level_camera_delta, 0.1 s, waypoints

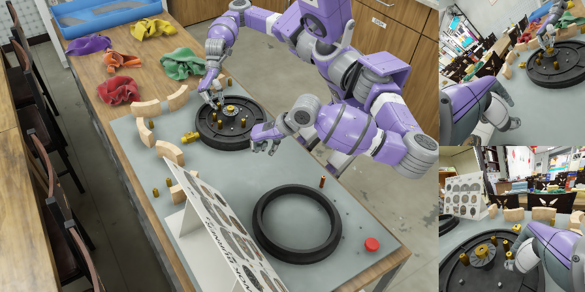R -45 890 1052, 40 78 -49, -79 2 -61, 4, tips 16 32 124, 16 58 126, 7 45 63, -10 43 56. L 99 821 750, 0 100 0, 96 0 -28, 15, tips 15 -26 125, 16 -68 125, 7 -43 74, -10 -40 66. Base. Camera 967, -3 73 69, 100 4 0

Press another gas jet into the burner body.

R500500500500500500496t500526490i505473487m500500500r500499500 L499500501500500500501t500502499i500500500m500500500r500500499 B500500500
